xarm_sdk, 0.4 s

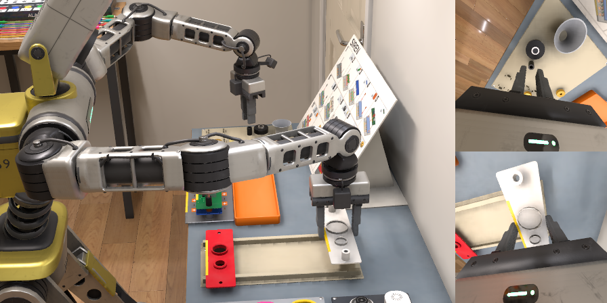R 594 -185 59, 0 0 -100, 100 -6 0, 57. L 477 387 53, 0 0 -100, 36 -93 0, 21. Base. Camera 306 -1413 912, 5 88 -47, 100 -8 -5
right.set_servo_cartesian([594.4, -184.6, 59.3, 179.9, 0.0, 86.6])
right.set_gripper_position(440)
left.set_servo_cartesian([476.8, 387.2, 52.9, 179.8, 0.1, 20.9])
left.set_gripper_position(161)
base.move(0.0, 0.0, 0.0)

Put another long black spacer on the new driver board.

right.set_servo_cartesian([594.4, -184.6, 59.5, 179.8, 0.0, 86.6])
right.set_gripper_position(386)
left.set_servo_cartesian([477.6, 385.9, 28.8, 179.8, 0.1, 20.4])
base.move(-0.1, 0.0, 0.0)
